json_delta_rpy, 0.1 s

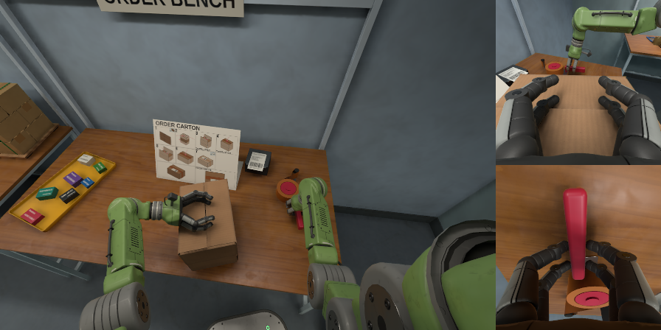R 516 -313 33, 21 -3 -98, 14 99 0, 23, tips 18 -20 146, 18 19 147, -18 19 147, -18 -19 147. L 474 55 230, 0 -95 -31, -100 0 0, 59, tips 18 38 146, 18 -38 146, -18 -39 146, -18 42 147. Base. Camera 108 -14 892, 63 -11 -77, -18 -98 0

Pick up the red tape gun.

{"right": {"grip": 0.04, "thumb": {"thumb_x": 0.0, "thumb_y": 1.2, "thumb_z": 0.5}, "ring": {"ring_x": 0.0, "ring_y": -1.5, "ring_z": -0.4}}, "left": {"grip": 0.48, "ring": {"ring_x": 0.0, "ring_y": -1.0, "ring_z": 0.0}}}
